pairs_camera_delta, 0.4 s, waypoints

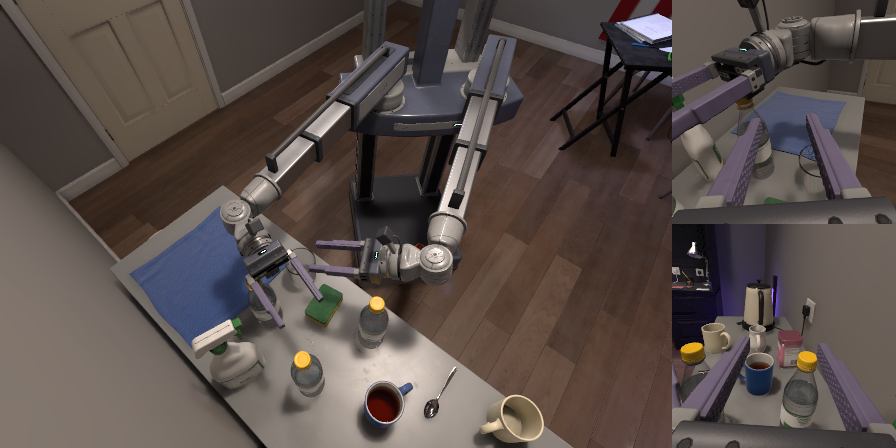R -69 156 631, 59 71 -39, -81 49 -33, 73. L -37 69 724, -95 -4 32, 22 -80 56, 48. Camera 868, -2 -58 -81

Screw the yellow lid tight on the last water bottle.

R: position x=-102 y=-58 z=+52 rotation rx=+0.3 ry=-16.6 rz=-21.4 grip=-21 | L: position x=-87 y=+29 z=-34 rotation rx=+0.3 ry=-6.5 rz=-3.0 grip=+32
